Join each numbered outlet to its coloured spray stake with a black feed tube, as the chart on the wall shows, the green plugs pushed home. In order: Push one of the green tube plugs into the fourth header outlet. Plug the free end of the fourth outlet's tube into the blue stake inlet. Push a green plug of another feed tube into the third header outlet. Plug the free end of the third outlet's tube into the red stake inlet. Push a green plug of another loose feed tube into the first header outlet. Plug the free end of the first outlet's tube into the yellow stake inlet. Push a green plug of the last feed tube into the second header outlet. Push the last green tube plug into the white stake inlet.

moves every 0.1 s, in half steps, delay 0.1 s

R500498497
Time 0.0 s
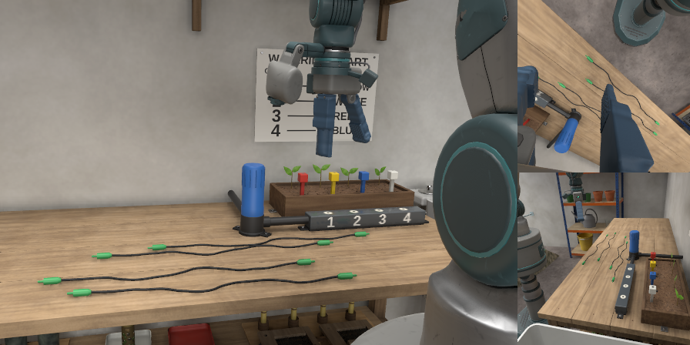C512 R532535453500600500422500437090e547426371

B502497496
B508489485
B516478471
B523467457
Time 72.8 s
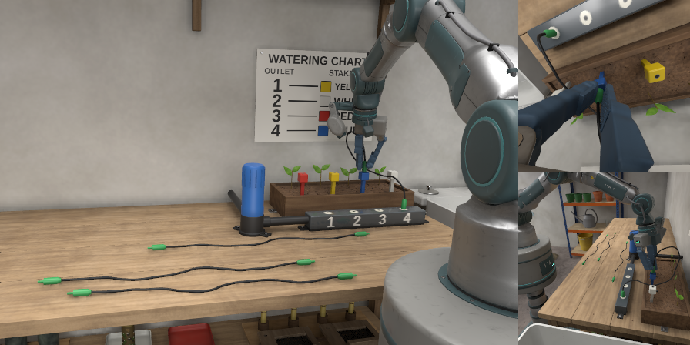C512 R578565573508597522407499535011e577469470

R504528494
R504530494
R504534494
R504536494
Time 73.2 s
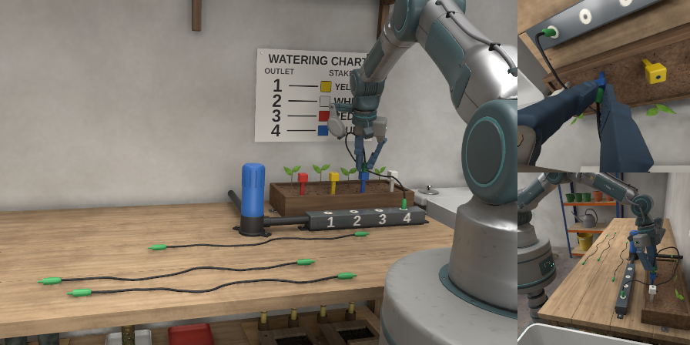C512 R578566573508597524407499535011e577469470

R503534492
R504522494
R502510495
R502508495
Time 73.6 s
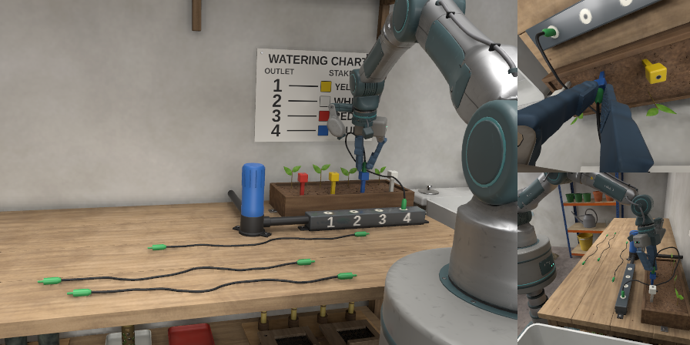C512 R578566573508597523407500536011e577469470

hold
hold
R500496496500500500500
hold
hold
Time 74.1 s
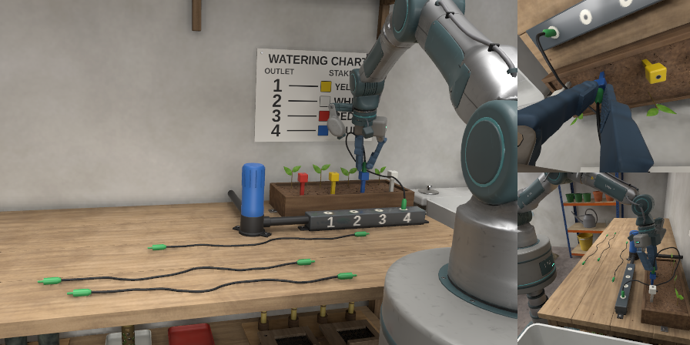C512 R578566573508597522406500535011e577469470

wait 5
R499496496500500500512
hold
hold
hold
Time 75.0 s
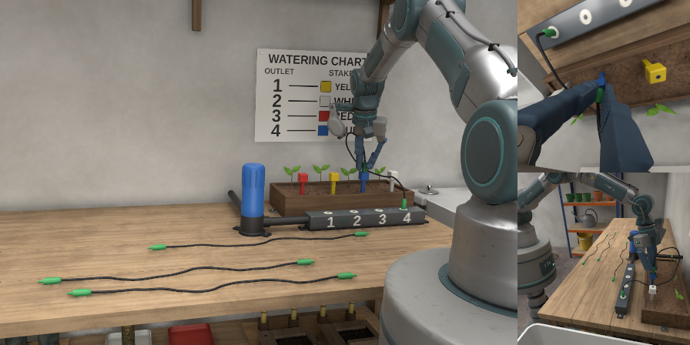C512 R578566573508597522406499535014e577468470

R500494494
R499482485
R495470476497498499500
R493460471492488501500
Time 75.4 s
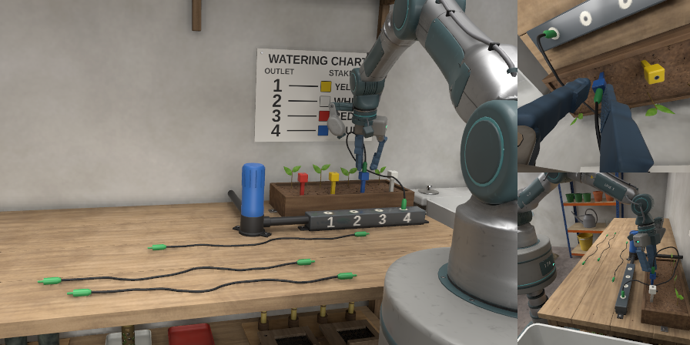C512 R578564572508597522406500535023e577465468

R491460469487478505500
R495462472483472506500
R495466470480468504519
R497470470480466503500
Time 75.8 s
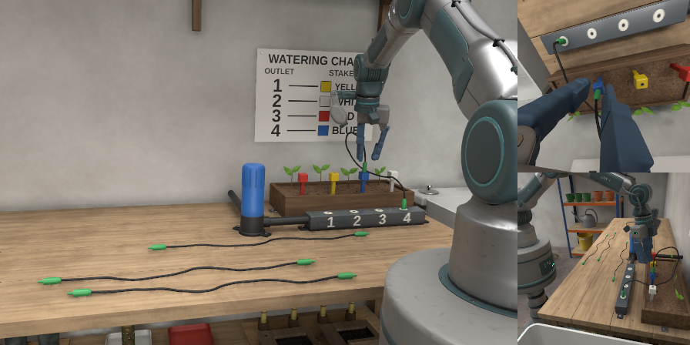C512 R576556566502599513402500519023e578463467

R499470468478466502500
R500470466478468500500
R501472464478468501500
R501472464480466500500
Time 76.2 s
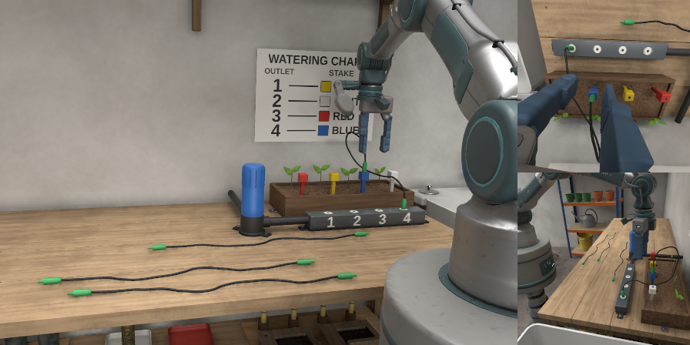C512 R576550560500600498400500494042e579465468

R503474462480466496500
R502478460479468495500
R503484458479468493500
R502494457479466492500
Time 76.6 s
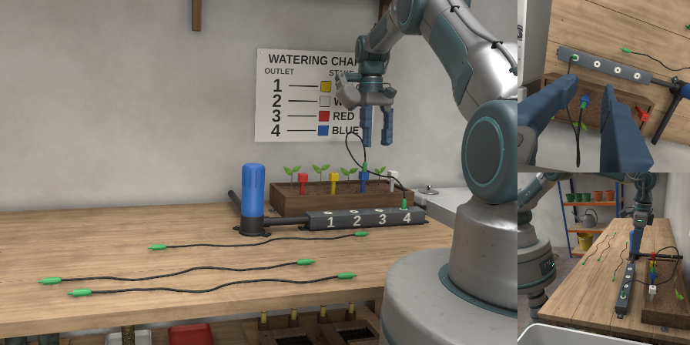C512 R577545552504599484405499470042e578466469

R500500456480466491500
R498508458480466492500
R498514459480468490500
R499518462482468487500
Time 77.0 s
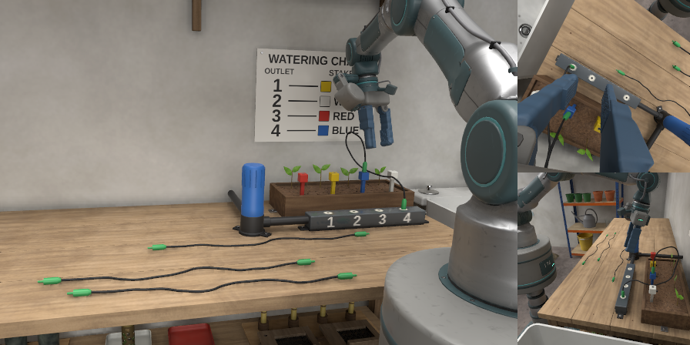C512 R577546544515595473415498447042e574466468

R498520467484466487500
R499522469485466486500
R499524470485468484500
R497524472484468485500
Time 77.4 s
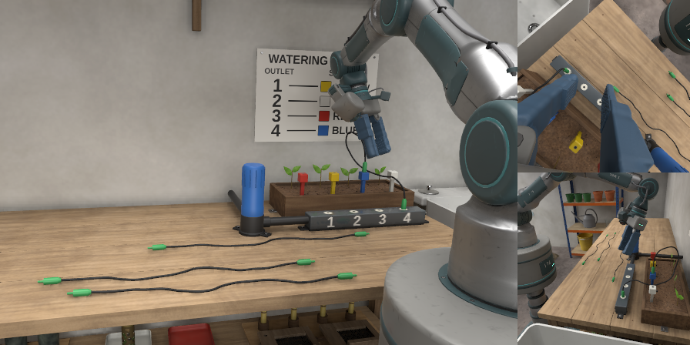C512 R577551537532589467431498428042e568467468

R496526474487466485500
R499524476489466483500
R499524474489466481500
R499524475489468481500
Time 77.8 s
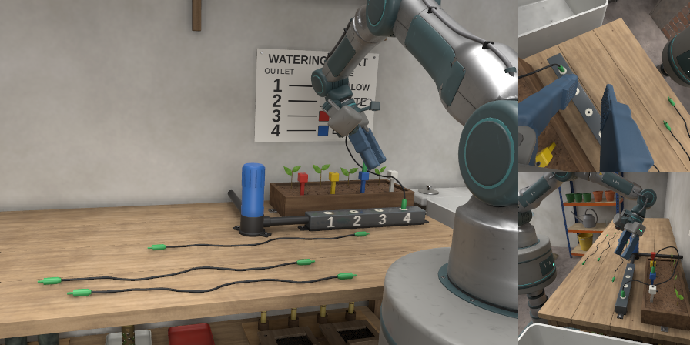C512 R577557532550581469451498413042e562467467

R498526479491468482500
R498524479494466481500
R496524478495466480500
R496524478495466481500
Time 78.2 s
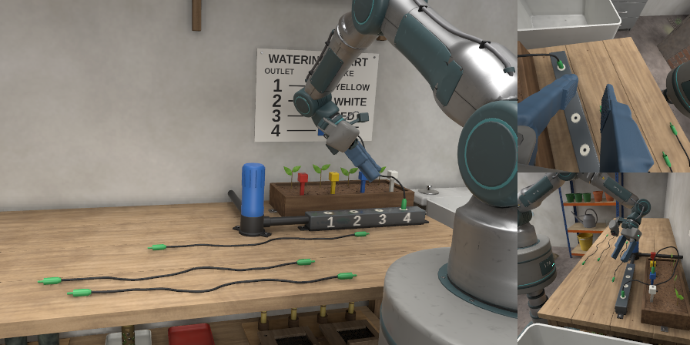C512 R576563528567571479473497404042e555466464

R498526480496468480500
R497528482497468478500
R495528484498466478500
R494528486500466480500
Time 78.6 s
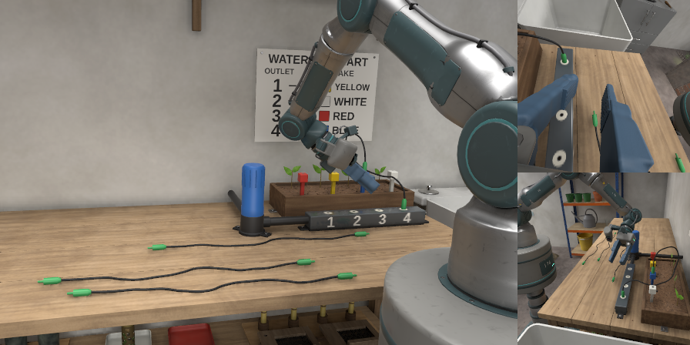C512 R576569524579561493494496400042e550466463

R493528487501466480500
R493528489503466480500
R492528490504466480500
R492530493504468480500
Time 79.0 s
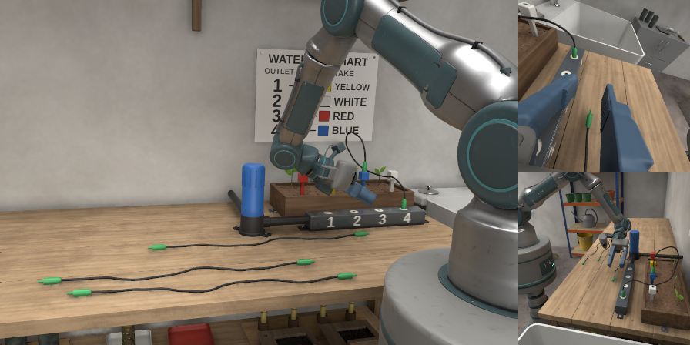C512 R574576522587546518522496402042e541470461

R490530494506468481500
R490526497507472483500
R492522497506476487500
R493522496502484491500
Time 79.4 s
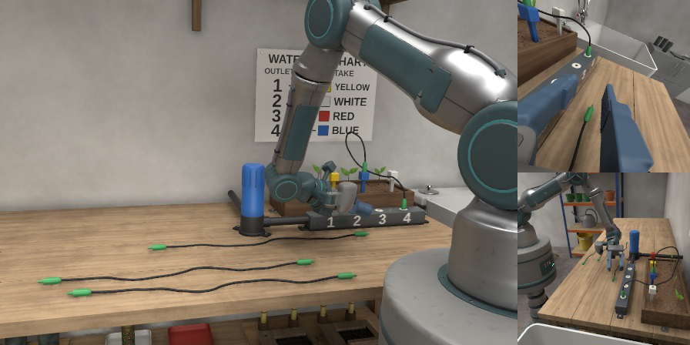C512 R571582521586533538542496409042e535476461

R492522496502492496500
hold
hold
R504498498500500500500
